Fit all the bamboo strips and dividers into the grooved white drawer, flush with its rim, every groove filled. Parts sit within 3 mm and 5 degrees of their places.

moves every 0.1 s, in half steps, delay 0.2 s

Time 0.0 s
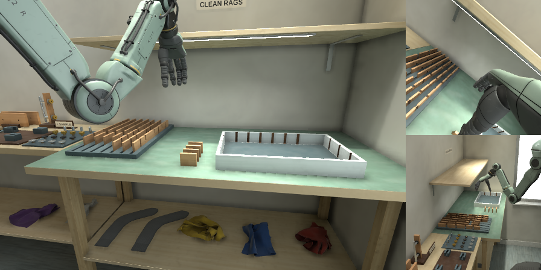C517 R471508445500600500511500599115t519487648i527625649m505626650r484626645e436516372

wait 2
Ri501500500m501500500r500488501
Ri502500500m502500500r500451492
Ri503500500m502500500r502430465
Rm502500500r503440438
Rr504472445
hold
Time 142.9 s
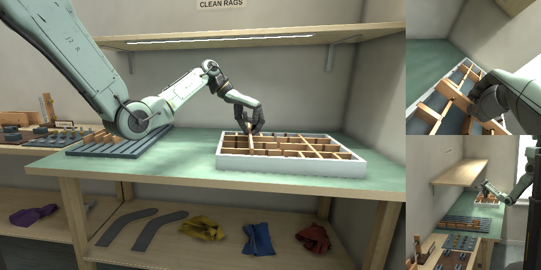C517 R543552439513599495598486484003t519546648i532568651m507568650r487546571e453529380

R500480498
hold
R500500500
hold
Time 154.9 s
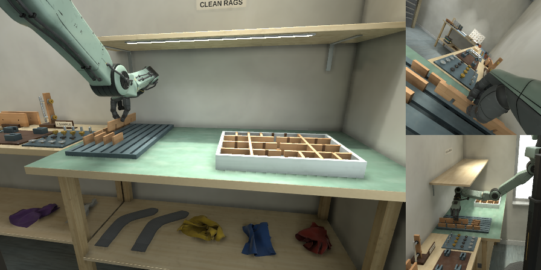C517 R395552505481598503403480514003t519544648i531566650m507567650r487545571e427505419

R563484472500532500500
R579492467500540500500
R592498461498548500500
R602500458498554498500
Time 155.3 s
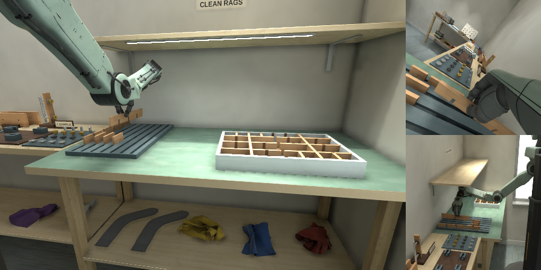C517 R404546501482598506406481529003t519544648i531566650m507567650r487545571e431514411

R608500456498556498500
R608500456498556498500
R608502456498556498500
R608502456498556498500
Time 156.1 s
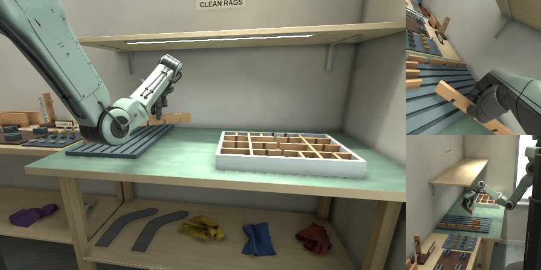C517 R450546482492598516459482590003t519544648i531566650m507567650r487545571e438534379

R608502458496558498500
R610500458496558498500
R610500458496556498500
R610500460498556498500
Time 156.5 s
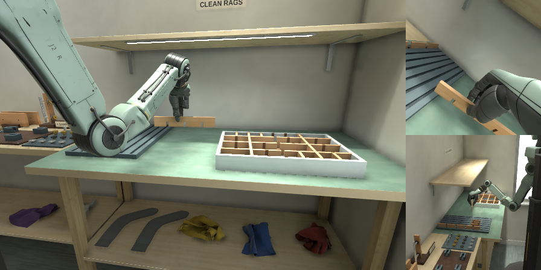C517 R475546472499599515503485599003t519544648i531566650m507567650r487545571e439537371

R610500460498558498500
R612500458496558498500
R612500458496558500500
R612502460496558500500
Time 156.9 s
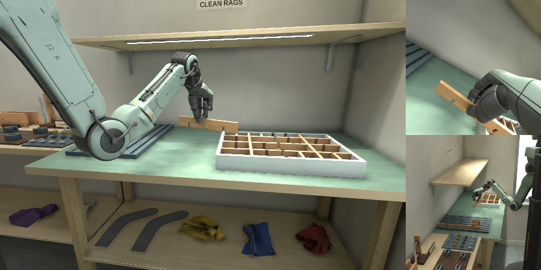C517 R499546463505599513545486588003t519544648i531566650m507567650r487545571e441537368

R612502460496558500500
R612500460498558498500
R612500458498558498500
R610500458496558500500
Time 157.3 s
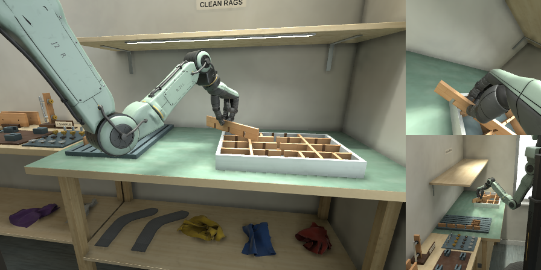C517 R524546453508599508579489561003t519544648i531566650m507567650r487545571e447534371

R608500460496556500500
R603500464498552500500
R589500469498546500500
R575500473498540500500
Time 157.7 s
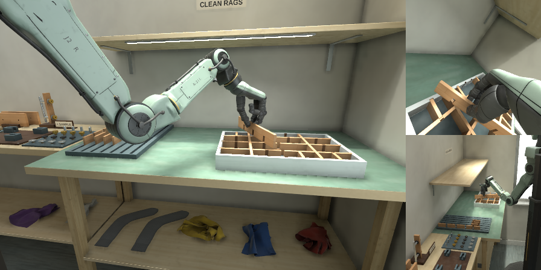C517 R548546443510599503597490521003t519544648i531566650m507567650r487545571e458528376

R557506480498530500500
R541510486498520498500
R524508493498512498500
hold
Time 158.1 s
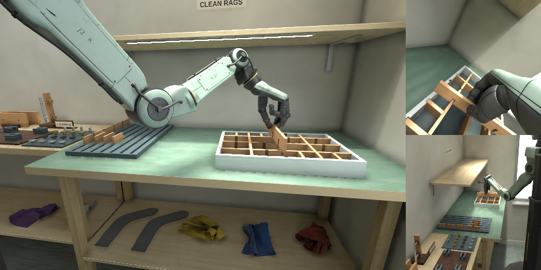C517 R565547436509600500599491491003t519544648i531566650m507567650r487545571e468521381

hold
hold
hold
R502506500498502500500
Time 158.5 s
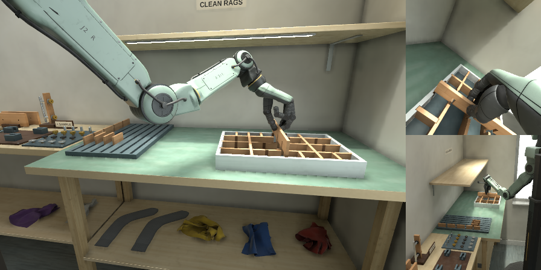C517 R568548435510600499598490485003t519544648i531566650m507567650r487545571e469519382

R504512502494502500500
R504510502496502500500
R502508500
R500508498
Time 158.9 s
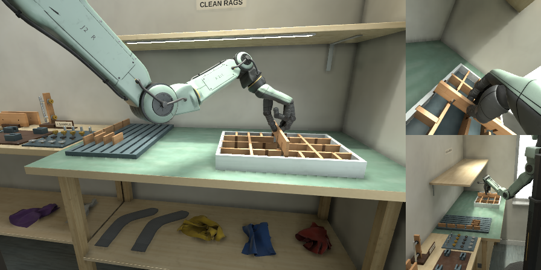C517 R569549435510599497598490485003t519544648i531566650m507567650r487545571e470518383

R498508498
R498510500
R500512502
R500508500
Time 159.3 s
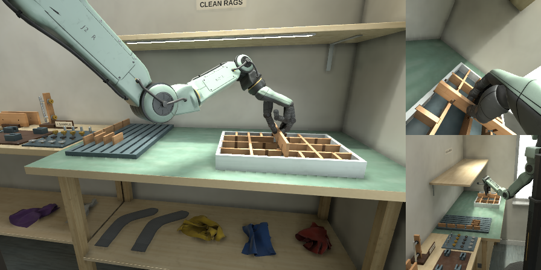C517 R569551435510599497598490484003t519544648i531566650m507567650r487545571e469519383

hold
hold
hold
R500508500
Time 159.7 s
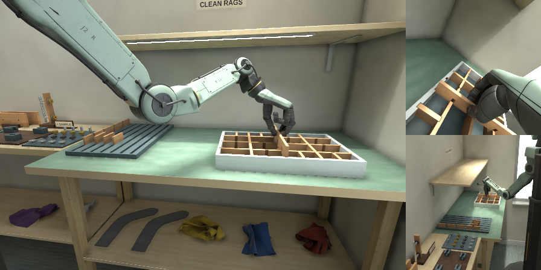C517 R569553435510599497598490484003t519544648i531566650m507567650r487545571e469519383

R500518500
R500524500
R500524500
R500524500
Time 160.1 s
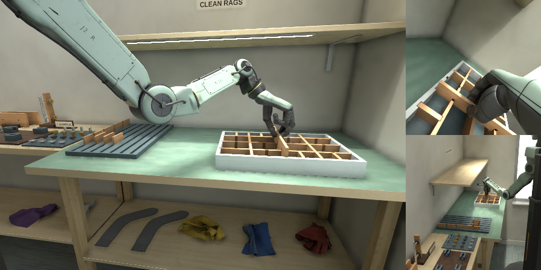C517 R569555435510599497598490484003t519544648i531566650m507567650r487545571e469519383

R500522500
R500518500
R500514500
hold
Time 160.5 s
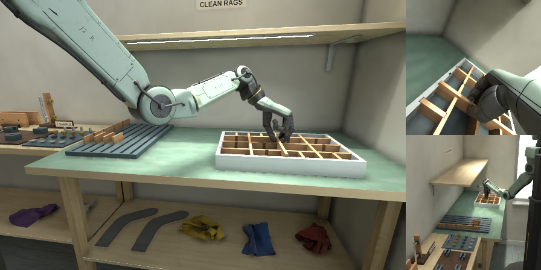C517 R569560435510599497598490484003t519544648i531566650m507567650r487545571e468520382

R500502500
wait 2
Rt501510497i499495498m500495498
R500500500t500499500i500499500m500499500
Ri500501500m500501500
R500500500
Rt500500499i500501500m500501500
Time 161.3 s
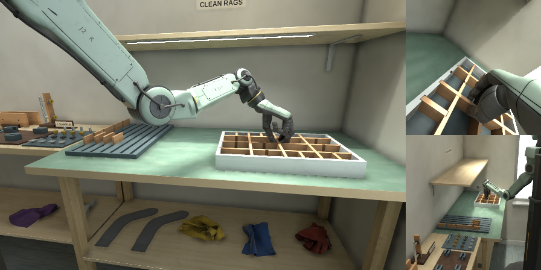C517 R569562435510599497598490484005t519543649i531567650m507567650r487545571e468520382

R500498500t500499500i500501500m500501500
R500494500t500496500i500505500m500505500
R500488500t500496500
R500470500t500498500i500504500r500501502
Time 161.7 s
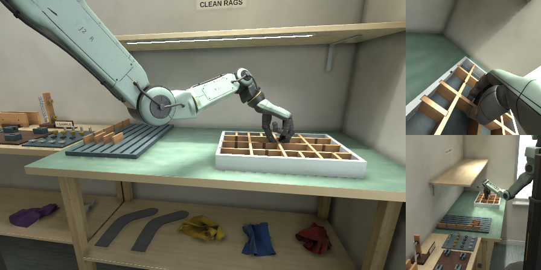C517 R569562435510599497598490484008t519541648i531568650m507569650r487545571e468520382

R498454500r500502505
R482454501t501501500r500501505
R462466505m501500500r500502505
R454482508r500501504
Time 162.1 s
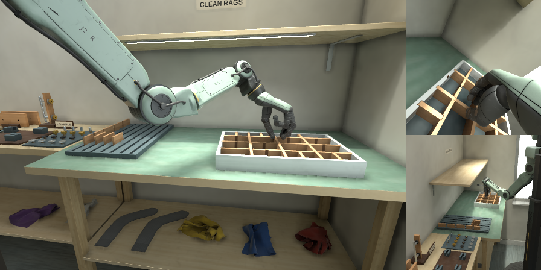C517 R568554435510599497598490484016t519538649i531573650m507573650r487547574e469519382

R454492508
R462496507r499501502
R472500505
R486500501
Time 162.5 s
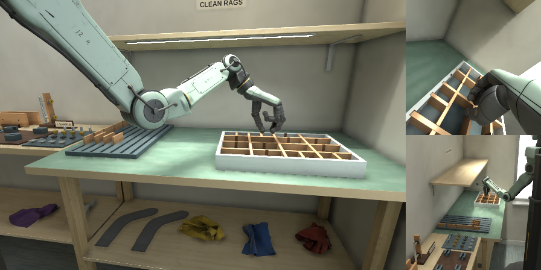C517 R558551437510599497598490484015t519539648i531573650m508573650r487548579e464523382

hold
R500500500
hold
hold
R500502500
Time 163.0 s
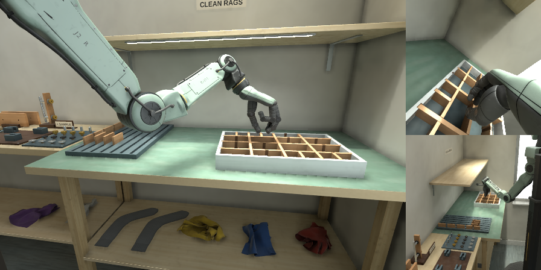C517 R555551437510599497598490484015t520539648i531573650m508573650r486548580e461524382

hold
Re498494498
Re498488498
Re496484496
Re496482496
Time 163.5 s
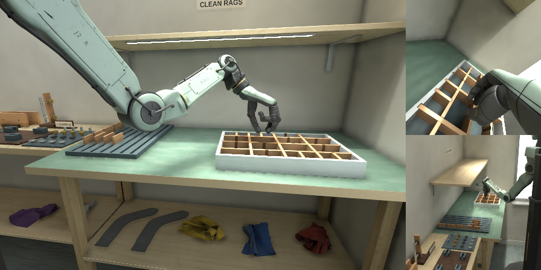C517 R556551437510599497598490484015t520539648i531573650m508573650r486548580e461523382

Re496478496
Re494476496
Re494472494
Re494470494
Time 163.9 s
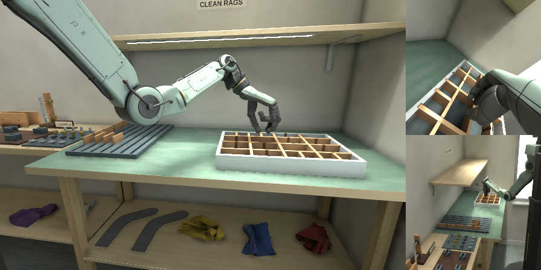C517 R555551437510599497598490484015t520539648i531573650m508573650r486548580e461519381

R500502500e494468494
Re494466494
Re494464496
Re496464496
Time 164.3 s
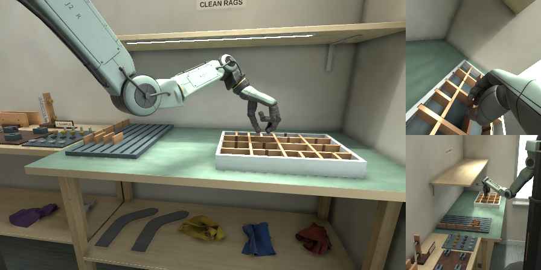C517 R556551437510599497598490484015t520539648i531573650m508573650r486548580e460512380

Re496464496
Re496464498
Re498462498
Re498460498
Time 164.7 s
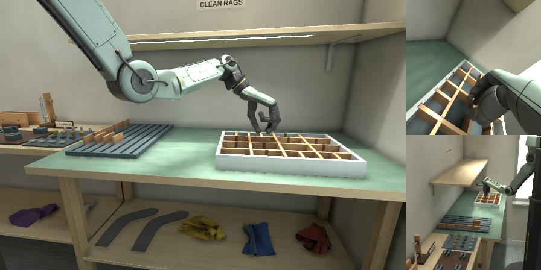C517 R555551437510599497598490484015t520539648i531573650m508573650r486548580e459504379

Re500460500
Re500460500
Re500460500
R500498500e502460502
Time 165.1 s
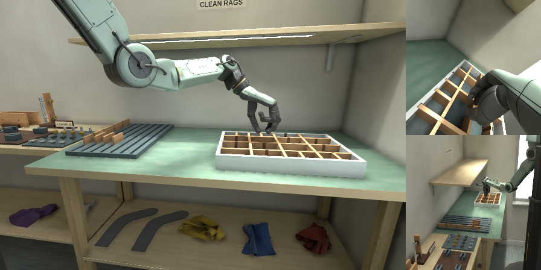C517 R556551437510599497598490484015t520539648i531573650m508573650r486548580e459495379

Re502458502
Re504456504
Re504456504
Re504460504
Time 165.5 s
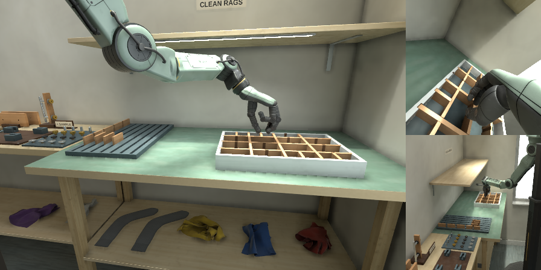C517 R556551437510599497598490484015t520539648i531573650m508573650r486548580e459486380

Re504468504
R500498500e504474504
Re502480502
Re502484502
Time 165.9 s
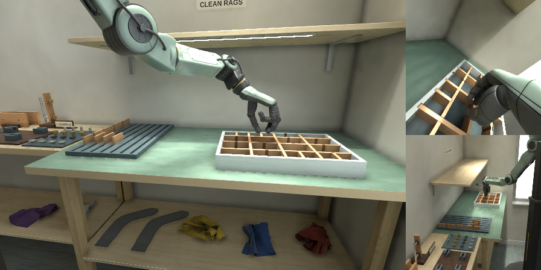C517 R556551437510599497598490484015t520539648i531573650m508573650r486548580e460477381

hold
R500498500
hold
hold
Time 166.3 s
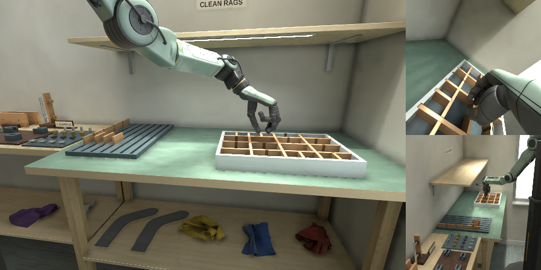C517 R555551437510599497598490484015t520539648i531573650m508573650r486548580e461474381

R480498503
R458498506
R432498509
R409498513500500502500
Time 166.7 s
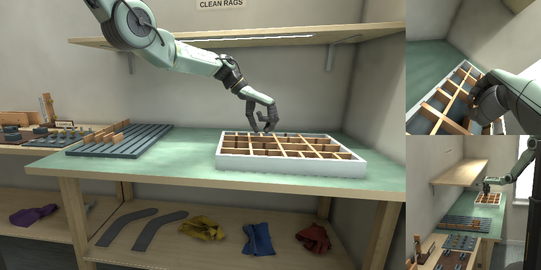C517 R553551438510599497598490484015t520539648i531573650m508573650r486549580e459475381

R391498516
R381500517
R375502519
R375502519
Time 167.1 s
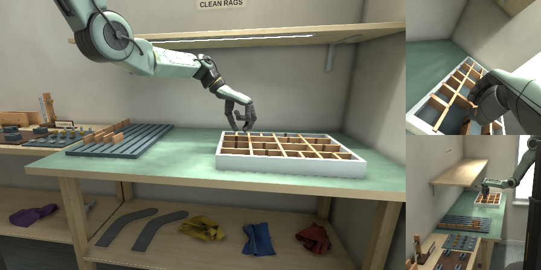C517 R532550441509600497598490484015t520539648i531573650m508573650r486549580e447482376

R377500519500498502500
R375500519
R375500517500500502500
R375502519
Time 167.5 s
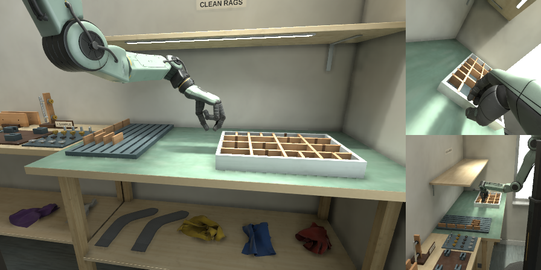C517 R504550446510600497598490485015t520539648i531573650m508573650r486549580e434487370

R375502519
R375500519
R375502519500498502500
R375502519
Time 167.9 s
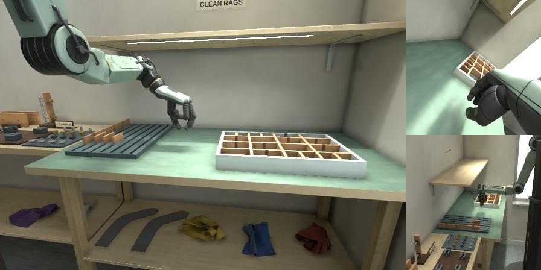C517 R476550450510599498598490485015t520539648i531573650m508573650r486549580e425488367

R375500519
R375500521
R375500521
R377500519
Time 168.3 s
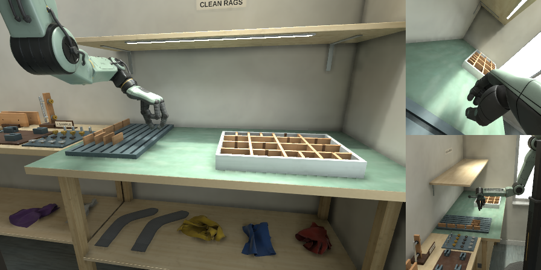C517 R449550454510599498598490485015t520539648i531573650m508573650r486549580e418488369

R381500519
R389502518
R405504516
R423510513
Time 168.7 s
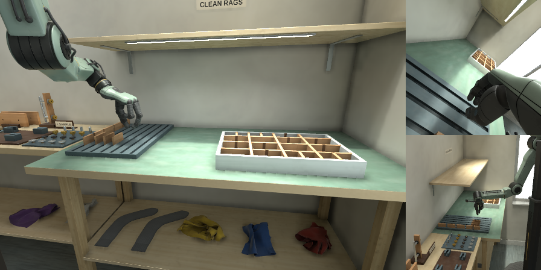C517 R422550458510599498598490485015t520539648i531573650m508573650r486549580e409485377

R452520508
R480526503502498502500
R494516500
R500504500500500502500
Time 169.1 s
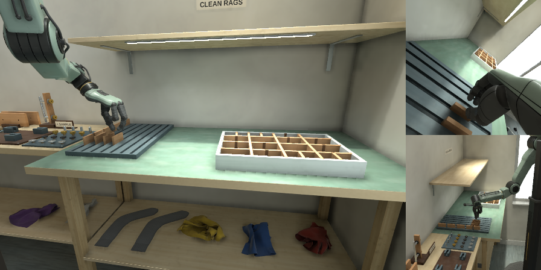C517 R408554461510599498598490486015t520539648i531573650m508573650r486549580e402481384

hold
hold
R500514502
R502528502
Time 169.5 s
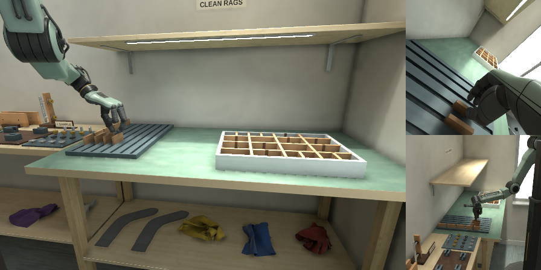C517 R408555461509600498599491486015t520539648i531573650m508573650r486549580e402481384

R502528500502500500500
R502524500
R500516500
R500508500
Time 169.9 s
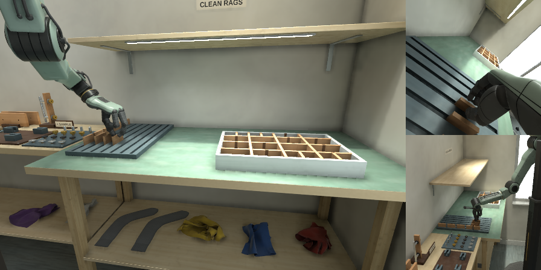C517 R408561461509600499599491486015t520539648i531573650m508573650r486549580e401480385

hold
hold
hold
R500500498t500503500i500496500m500496500
Rt500504500i500494500m500494500
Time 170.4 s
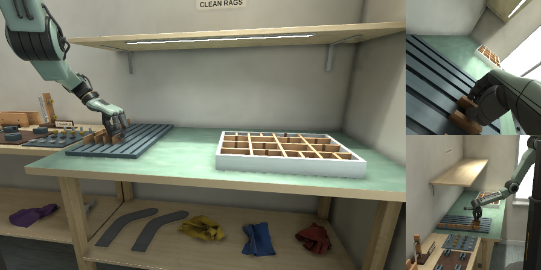C517 R408562461509600499599491486015t520539648i531573650m508573650r486549580e401480386

Ri500494500m500494500
Rt500504500i500494499m500494499
Rt500499500i500494499m500499499
Rt500505498i499497499m499497498r500500499
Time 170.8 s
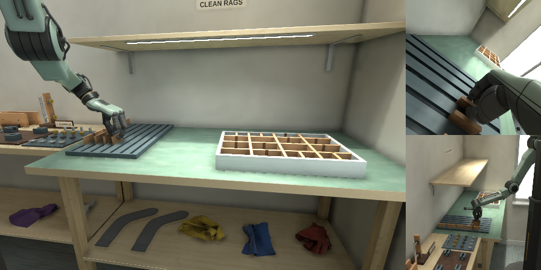C517 R408562461509600499599491486007t520542649i531568650m508568650r486549580e401480386

Rt501512496i498496498m499495497r500500496
Rt502517494i498495497m499493497
Rt502515495r500500496
Ri499493498r500500497
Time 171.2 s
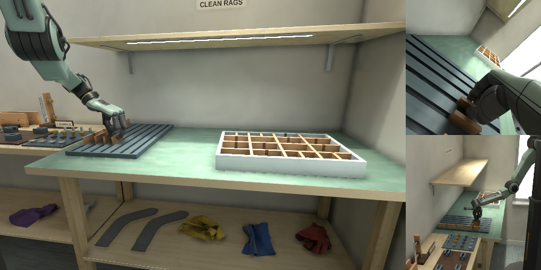C517 R408562461509600499599491486005t519542648i530566650m508566649r486549577e401480386

Rr500500497
Rr500501497
Rr500501497
Rr500497499
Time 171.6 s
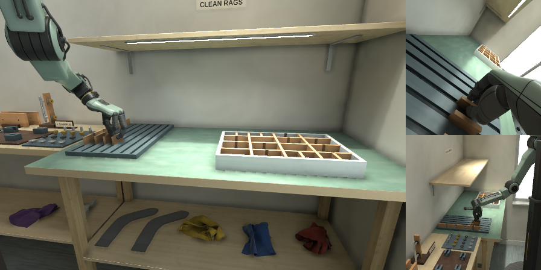C517 R408562461509600499599491486004t520543648i531566650m508566649r486549573e401480386

Rr500497499
Rr500497499
hold
hold
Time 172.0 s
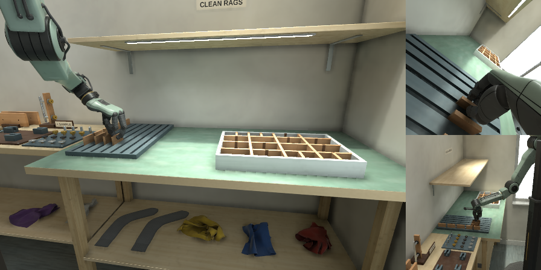C517 R408562461509600499599491486004t520543648i531566650m508566649r486546571e401480386

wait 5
R500496500
R500490500
R500482500
R500474500
R500468500
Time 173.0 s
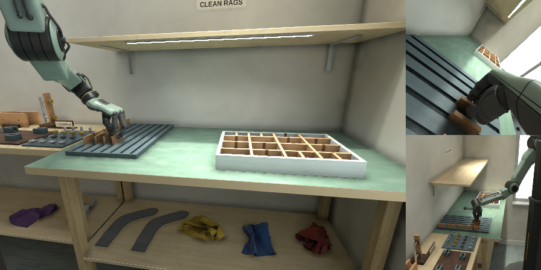C517 R408561461509600499599491486004t520543648i531566650m508566649r486546570e401480385

R500464500
R500464500
R504466498
R522470493
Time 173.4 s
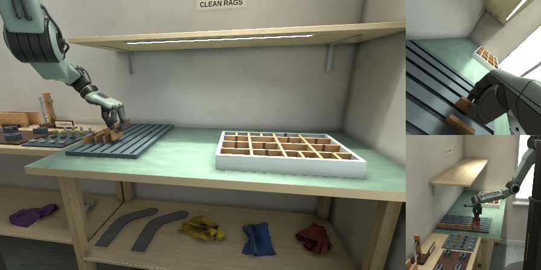C517 R408554461509600499599491486004t520543648i531566650m508566649r486546570e402481383

R546474488498500500500
R575482481
R599492474
R613500470498500500500
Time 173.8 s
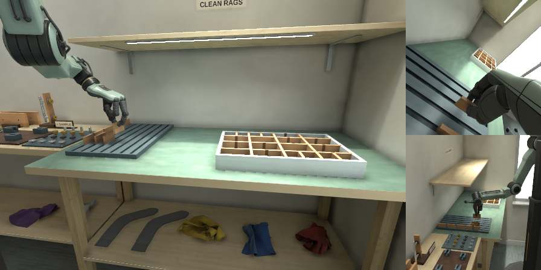C517 R413548460509600498599491486004t520543648i531566650m508566649r486546570e405483380

R617500468
R617500468498500498500
R617500468
R617500468
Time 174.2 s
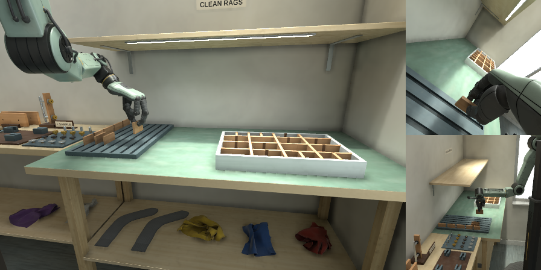C517 R437547453508600497599492486004t520543648i531566650m508566649r486546570e414488370

R617500468498502496500
R617500468
R617500470498500498500
R617502470
